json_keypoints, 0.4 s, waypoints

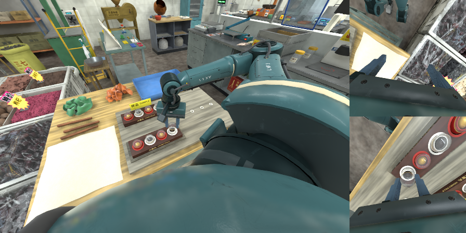R 321 -296 92, -1 -1 -100, 80 60 -1, 37. L 337 246 245, 0 0 -100, 0 100 0, 110. Base. Head -47 47. Camera 84 -58 509, 46 -50 -73, -73 -68 0
{"right": {"points": [322.1, -294.8, 212.5, 297.8, -313.0, 92.9, 343.7, -278.7, 92.1]}, "left": {"points": [336.6, 245.7, 364.7, 336.6, 310.7, 244.8, 336.7, 180.7, 244.7]}, "base": [0.0, 0.0, 0.000], "head": [-0.822, 0.821]}

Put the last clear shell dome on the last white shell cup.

{"right": {"points": [322.2, -294.2, 212.4, 299.1, -311.1, 92.7, 343.0, -278.3, 92.2]}, "left": {"points": [336.5, 245.6, 365.2, 336.6, 310.6, 245.2, 336.6, 180.6, 245.2]}}
